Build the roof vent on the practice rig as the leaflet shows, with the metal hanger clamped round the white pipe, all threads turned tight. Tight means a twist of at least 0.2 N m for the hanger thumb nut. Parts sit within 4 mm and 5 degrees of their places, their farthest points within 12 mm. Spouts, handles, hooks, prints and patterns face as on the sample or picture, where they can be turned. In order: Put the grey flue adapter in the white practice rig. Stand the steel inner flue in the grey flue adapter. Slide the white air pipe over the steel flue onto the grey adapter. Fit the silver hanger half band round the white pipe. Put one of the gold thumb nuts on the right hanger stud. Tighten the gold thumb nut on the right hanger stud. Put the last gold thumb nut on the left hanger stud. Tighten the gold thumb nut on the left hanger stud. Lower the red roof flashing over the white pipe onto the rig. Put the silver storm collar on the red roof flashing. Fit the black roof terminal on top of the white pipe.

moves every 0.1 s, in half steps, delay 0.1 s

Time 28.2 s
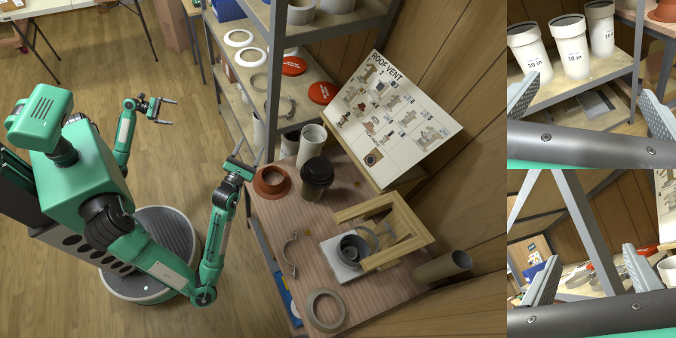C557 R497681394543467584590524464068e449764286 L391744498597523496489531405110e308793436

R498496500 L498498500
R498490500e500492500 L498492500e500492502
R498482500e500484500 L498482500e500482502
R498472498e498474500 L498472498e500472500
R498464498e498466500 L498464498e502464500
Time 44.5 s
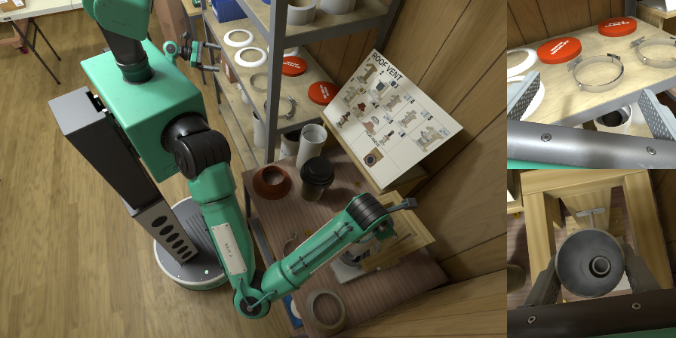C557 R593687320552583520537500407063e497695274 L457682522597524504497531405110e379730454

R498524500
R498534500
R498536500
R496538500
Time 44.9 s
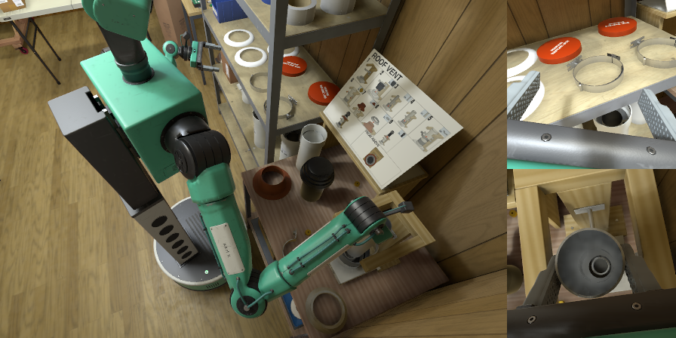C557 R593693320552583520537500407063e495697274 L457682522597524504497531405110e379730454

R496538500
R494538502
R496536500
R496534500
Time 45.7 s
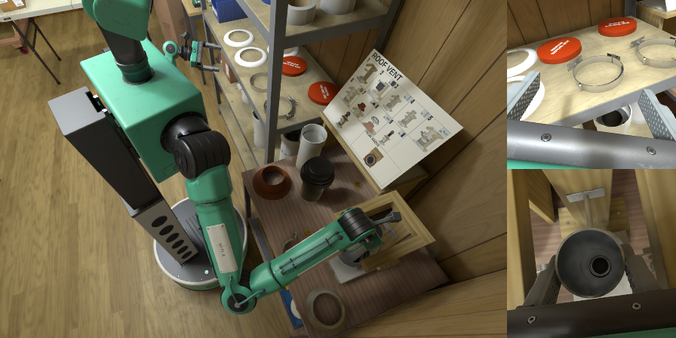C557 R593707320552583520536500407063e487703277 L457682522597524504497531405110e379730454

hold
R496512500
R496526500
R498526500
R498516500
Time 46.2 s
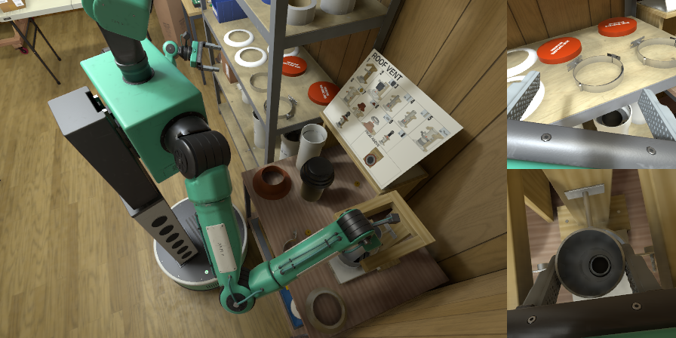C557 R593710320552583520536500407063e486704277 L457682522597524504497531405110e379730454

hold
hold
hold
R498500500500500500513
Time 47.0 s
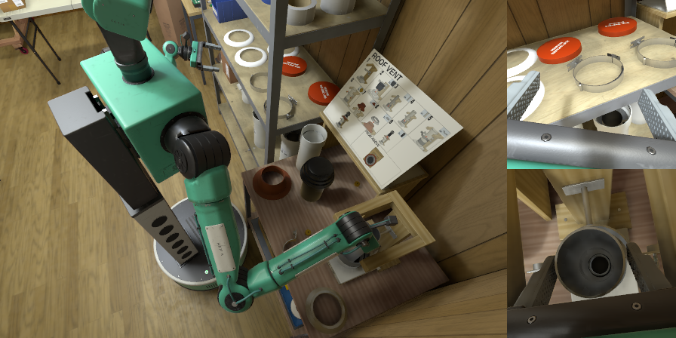C557 R593713320552583520536500407076e485704278 L457682522597524504497531405110e379730454

R486478496
R474460492
R464444488
R462434490502498500500
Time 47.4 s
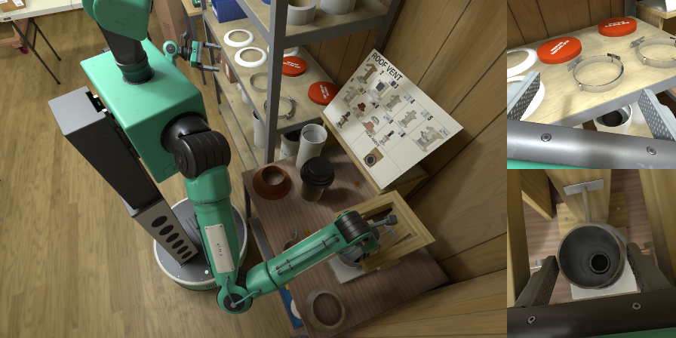C557 R591709319552583520536500407076e484703277 L457682522597524504497531405110e379730454

R464424506506492502500
R470420530508484504500
R472432564508478504500
R473452592508476504500
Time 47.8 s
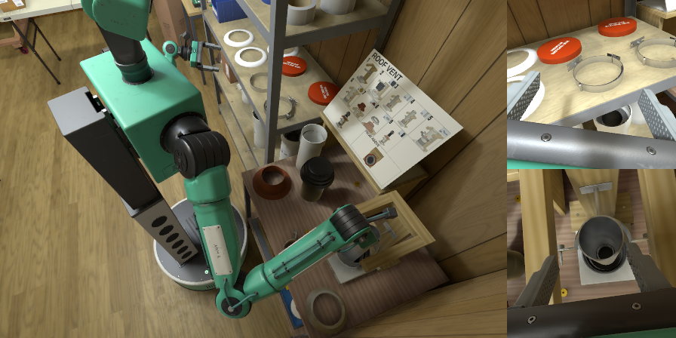C557 R584696320551583525540503408076e486700274 L457682522597523504497531405110e379730454

R473476608506474504500
R477494612504474502492
R479508614502476500500
R479514614502478498500
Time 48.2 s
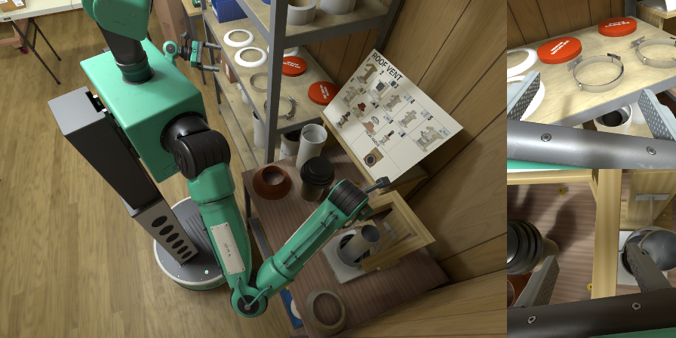C557 R578688342542583538557508419074e496697275 L457682522597524504497531405110e379730454

R479518612502478498500
R479520612502478498500
R479522612502478498500
R477522612500480498500
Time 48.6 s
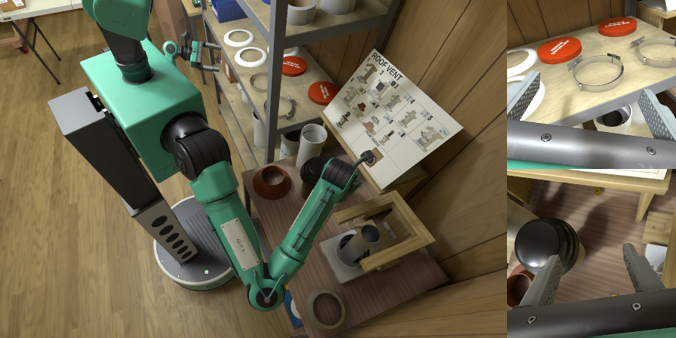C557 R574692366536582544570508429068e506696279 L457682522597524504497531405110e379730454

R475522612500480496500e554510552
R475522612500480496500e550520564
R475520612500480496500e544526574
R473520612500480496500e541528582
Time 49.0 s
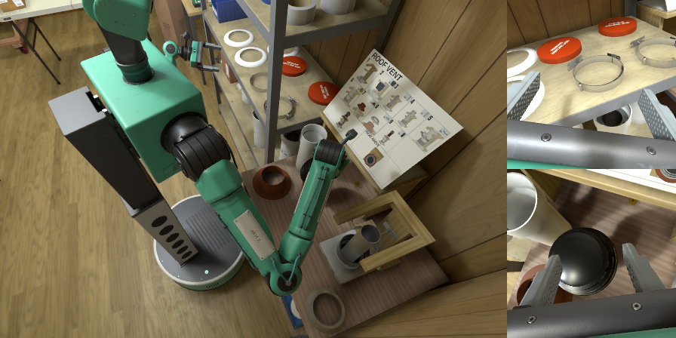C557 R569697389531582548579506439068e518697289 L457682522597524504497531405110e379730455

R473520610500480496500e535530588
R473520610498482496500
R475518608498482494500
R477518598500484494500
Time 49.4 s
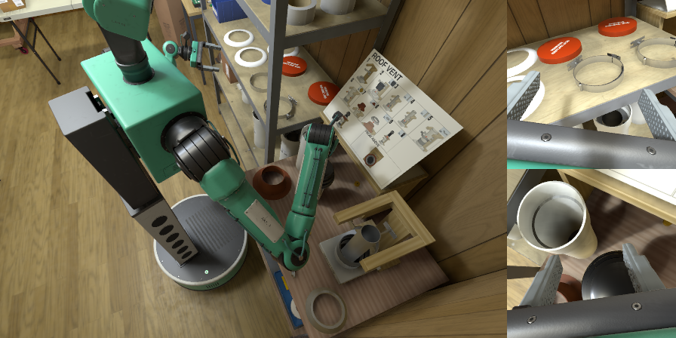C557 R564702412526582551587503451068e525703307 L457682522597524504497531405110e379730455

R480514574500486496500
R486508550500490498500
R492502524
hold
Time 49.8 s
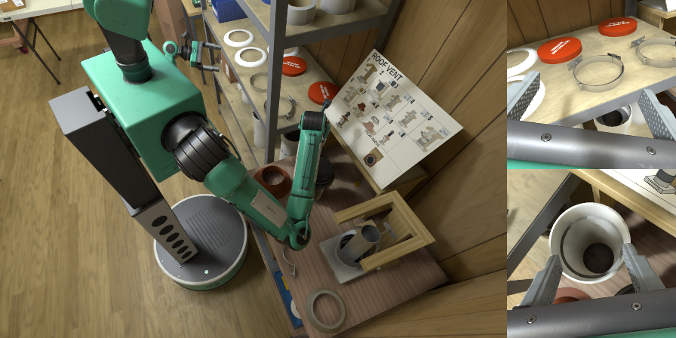C557 R560705429523582553592500460068e529706321 L457682523597524504497531405110e379730455

hold
hold
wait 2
R500500498
hold
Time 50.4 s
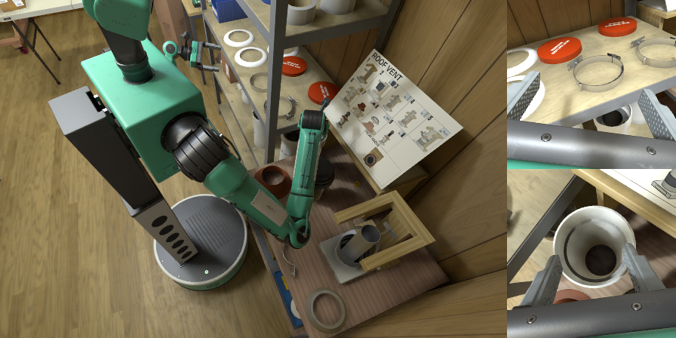C557 R560706430523581553592501460068e528706322 L457682522597524504497531405110e379730455

R500500498
hold
hold
R502514508
R504532516
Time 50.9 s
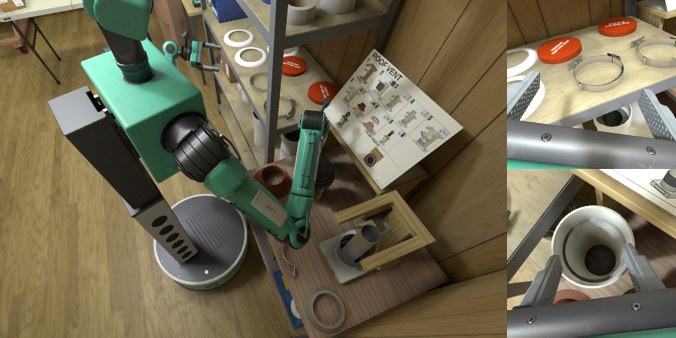C557 R560706430523581553592501460068e528706322 L457682522597524504497531405110e379730455

R506544522
R506544522
R504534518
R502522512500500500513
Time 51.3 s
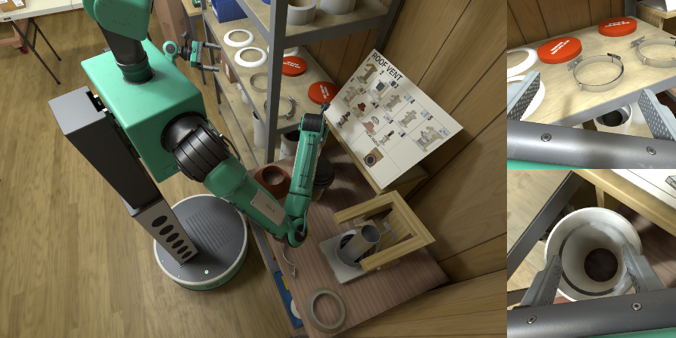C557 R562714434523581553592501460068e526709324 L457682522597524504497531405110e379730455

R502510504
hold
hold
R498498500500500500507
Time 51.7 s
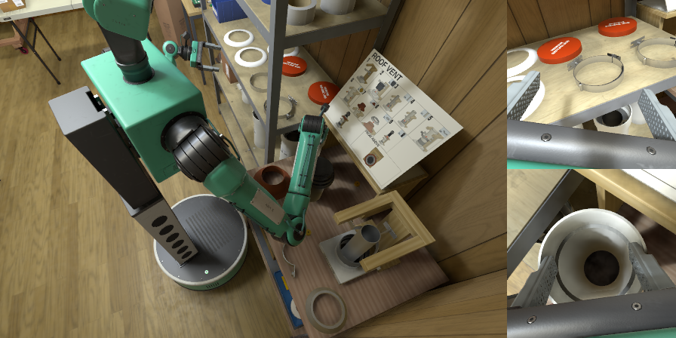C557 R562717436522582553592501460080e526709325 L457682522597524504497531405110e379730455

R498496500
R498494500500500500512
hold
R498492498
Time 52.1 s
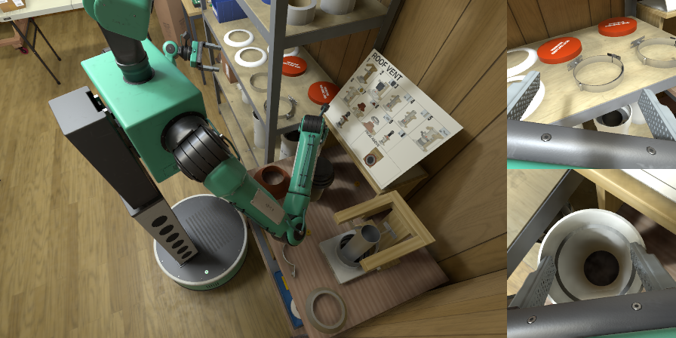C557 R562717436522582553592501460084e526709325 L457682522597524504497531405110e379731455

R498490498
R498488498
R498488500
R496488498
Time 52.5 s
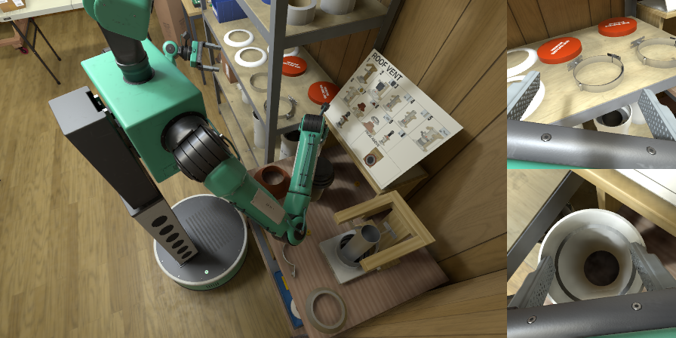C557 R562716436522582553592501460085e526709325 L457682522597524504497531405110e379730455

R484490494
R472494488
R468496486
R472496488
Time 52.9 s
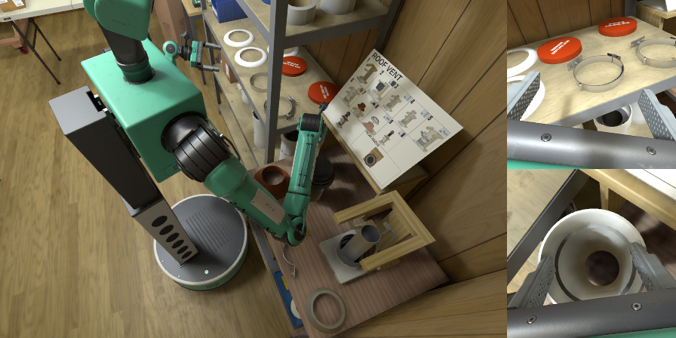C557 R560715435522582553592501460085e526709324 L457682522597524504497531405110e379730455

R482496492
R492498496
hold
hold
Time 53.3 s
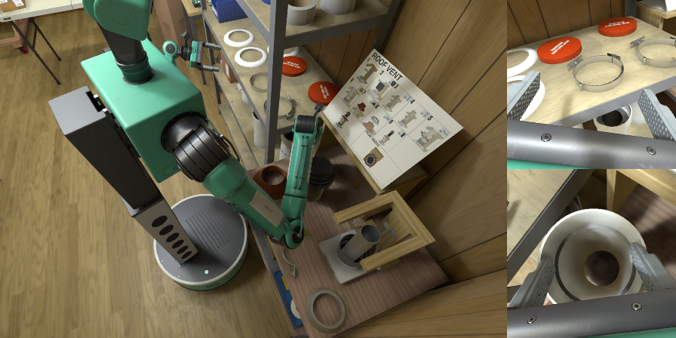C557 R556715433522582553592501460085e524710322 L457682522597524504497531405110e379730455

hold
hold
R498492498
R500474492506502500500
R504452484512504502500
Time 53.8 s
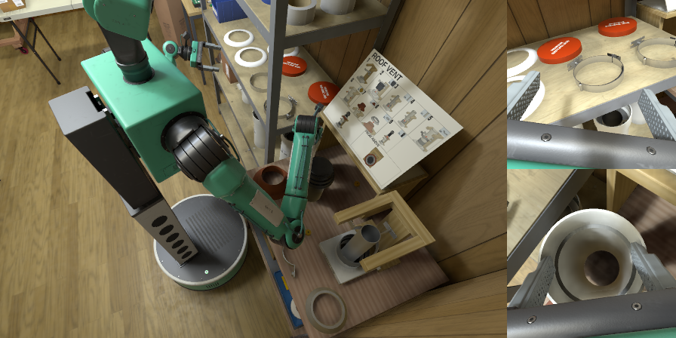C557 R556714433522582553592501460085e524710322 L457682522597524504497531405110e379730455

R506424474518504506500e502492484
R510402468522506508500
R512392462524506508500
R514390458524506506500
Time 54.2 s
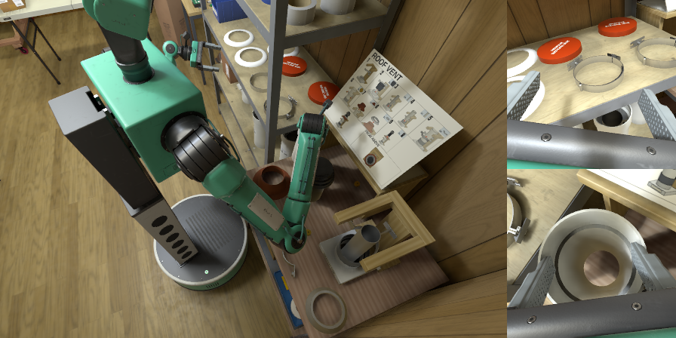C557 R558698427521575563590511457085e525708319 L457682522597524504497531405110e379730454

R516392454522506506500
R518394452520506506500
R518398446520506506500e516480484
R520402440518506504500e514480482
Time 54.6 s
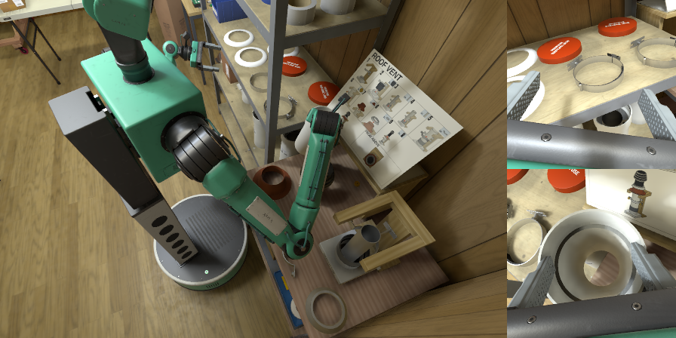C557 R562675418519565573587523457085e529703313 L457682522597524504497531405110e379730454

R520410432512506502500e514474474
R522414424508506500500e516468468
R521424416506506498500
R523432410502506496500
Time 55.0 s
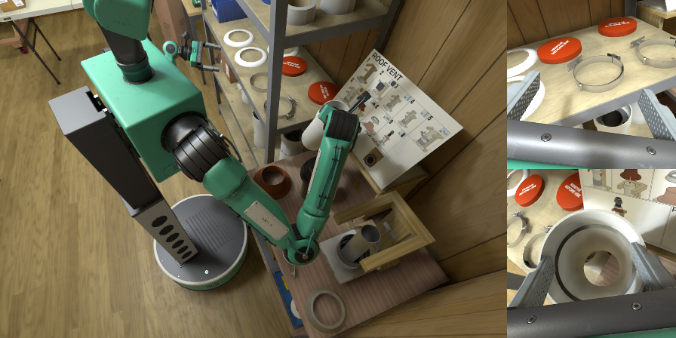C557 R566657402521559578585528455085e532697308 L457682522597524504497531405110e379730454

R523442404498506494500
R525448400494506494500e500470458
R525454396492506494500
R525458394490506492500e490462442
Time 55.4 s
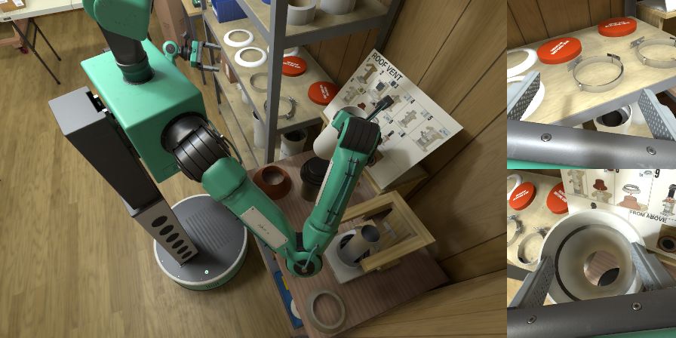C557 R572645382526561575584524451085e533690298 L457682522597524504497531405110e379730454

R525464392490506490500e482458432
R527466390488506490500e476456430
R529470390486506490500e474454434
R531470392486506492500e472452438
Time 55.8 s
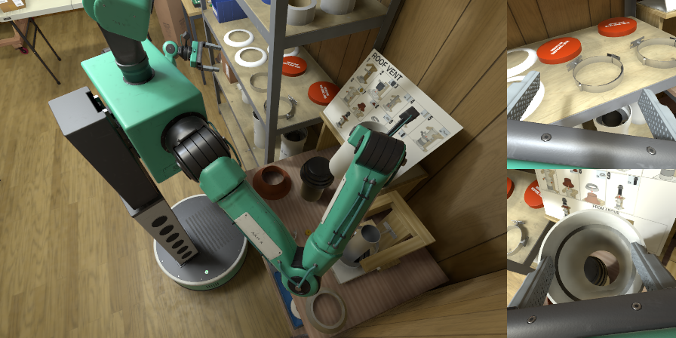C557 R578637359533565569583514447085e530682285 L457682522597524504497531405110e379731455

R533476390484506494500e472454442
R535482388482508494500e474456450
R537496390480508498500e472458454
R537514394476508504500e470460456
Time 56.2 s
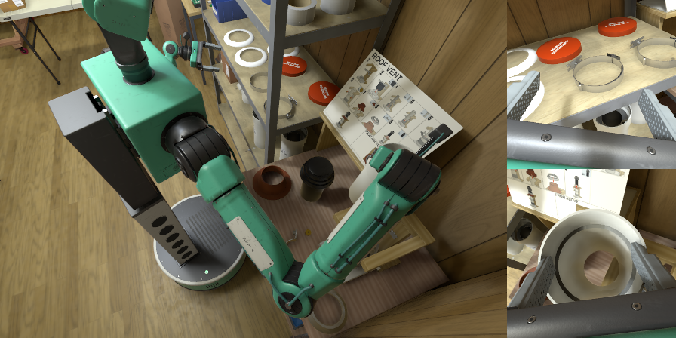C557 R586633336539571559581504442085e524672273 L457682522597524504497531405110e379730455

R527550418478506510500e468484468
R516584446482506512500e458508474
R506602474490504508500e448526480
R498598490e450542490
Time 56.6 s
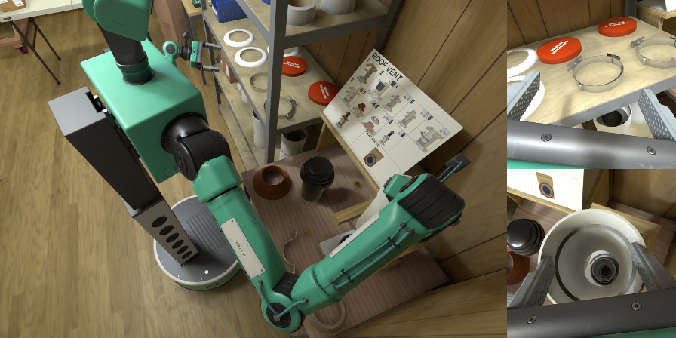C557 R592646321536581547579500439085e517668266 L457682522597524504497531405110e379730455

R494578498
R496552500
R498522500
R496506500
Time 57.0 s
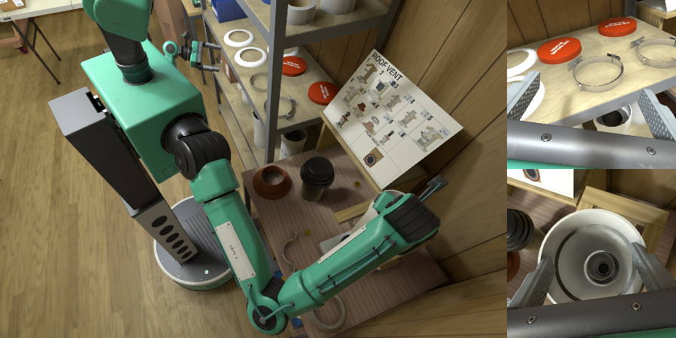C557 R592661320536581546579500438085e508677265 L457682522597524504497531405110e379731455

hold
hold
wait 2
R496504500
R496514500498500500500
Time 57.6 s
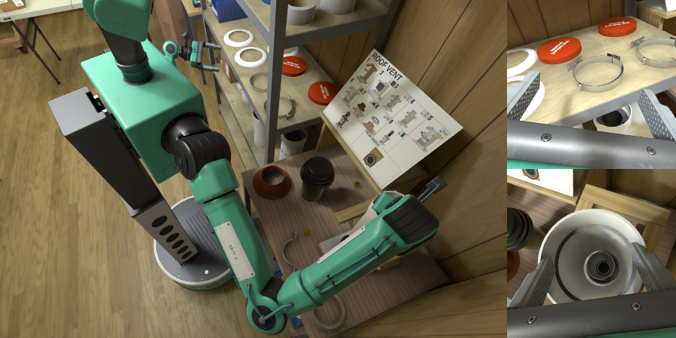C557 R592662320536581546579501438085e508677265 L457682522597524504497531405110e379731455

R496520500
R496518500
R496516502
R496512502
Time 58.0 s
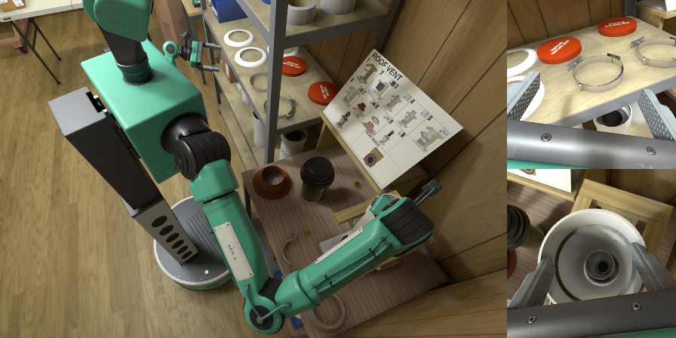C557 R592666320536582546579500438085e506679265 L457682522597524504497531405110e379731455

R498506500
hold
R496496500
R496494500500500500500
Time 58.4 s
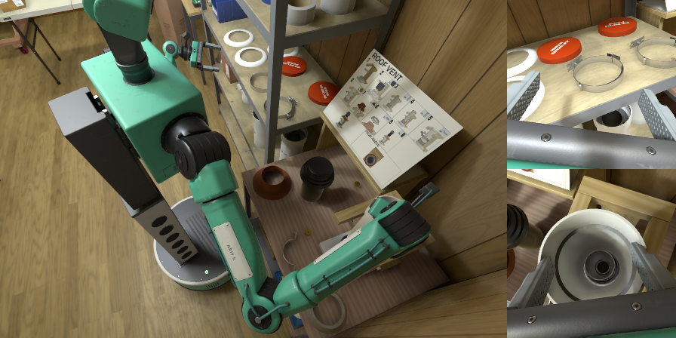C557 R592668320535582546579500438085e505680265 L457682522597524504497531405110e379731455

hold
R496504500
R496524502
R498546502
R498564500
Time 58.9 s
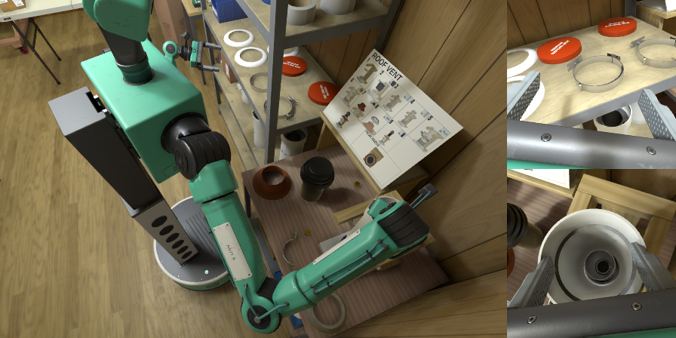C557 R592670320535582546579501438085e504681266 L457682522597524504497531405110e379731455

R498570500
R498560500
R498546502
R496534502
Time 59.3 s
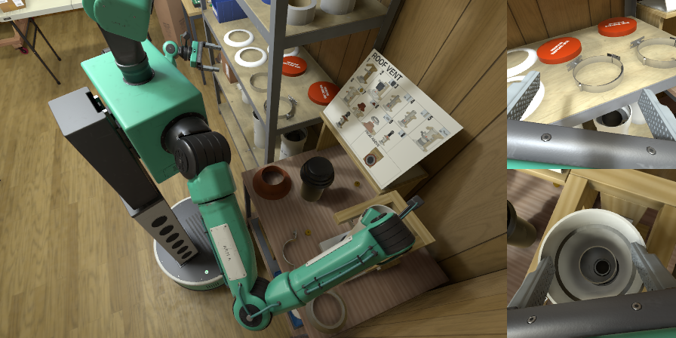C557 R592685321535582546579500438085e498688267 L457682522597524504497531405110e379731455

R496528500
R496526500e488504500
R498528500
R498536500
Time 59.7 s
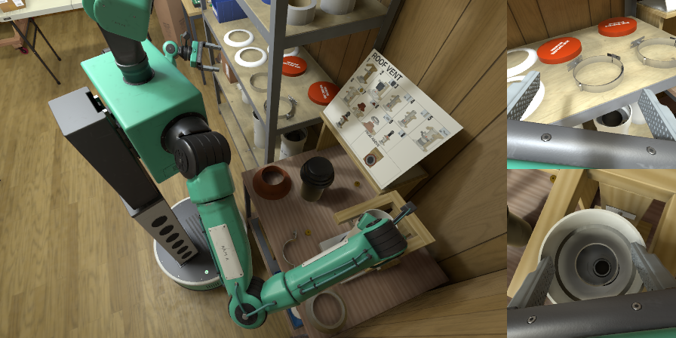C557 R592692321536581546579500438085e495690268 L457682522597524504497531405110e379730455

R500548500
R502550500
R500542500
R498530500
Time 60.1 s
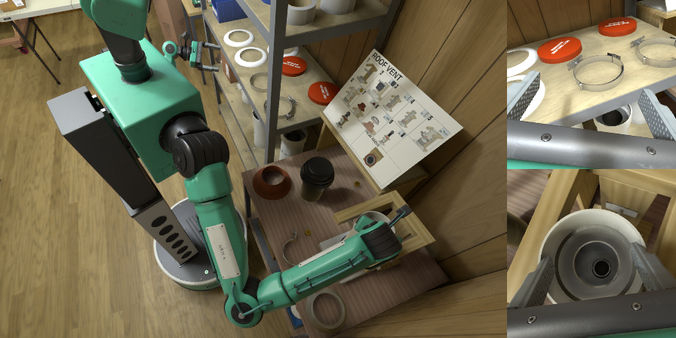C557 R592697321537581546579500438085e493692269 L457682522597523504497531405110e379730455

R498524500
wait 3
R500532500
R500540500
R500542498
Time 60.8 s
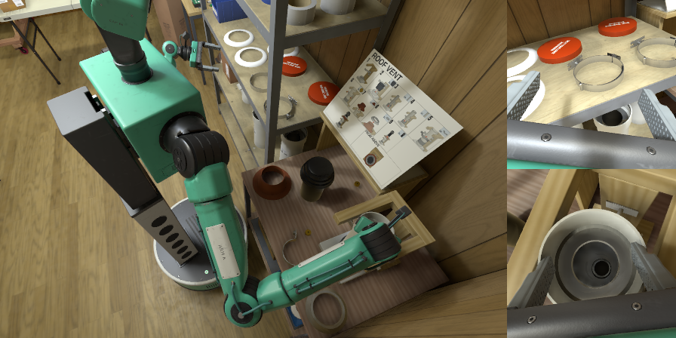C557 R592697321537581546579500438085e493692269 L456682523597523504497531405110e379730455

hold
hold
hold
hold
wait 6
